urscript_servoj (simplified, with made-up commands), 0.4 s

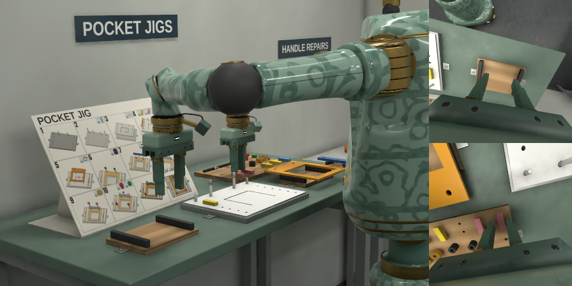R joints 84 49 -96 91 108 -89 90, 500 -293 43, 0 0 -100, 36 93 0, 25. L joints 91 50 -92 99 118 -103 61, 487 264 126, 0 0 -100, 35 94 0, 50. Torso joints 360. Base. Camera -40 1518 479, 31 -93 -19, -95 -32 -2
right: servoj([1.4583, 0.8624, -1.6698, 1.5808, 1.8829, -1.5607, 1.5704])
right: rq_move(197)
left: servoj([1.5905, 0.8761, -1.6012, 1.7347, 2.0646, -1.7936, 1.0607])
left: rq_move(139)
set_torso([0.360])
set_base([0.000, 0.000, 0.0000])

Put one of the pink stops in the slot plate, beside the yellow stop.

right: servoj([1.4300, 0.8490, -1.6700, 1.5581, 1.8551, -1.5314, 1.5547])
set_base([0.000, 0.000, 0.0001])
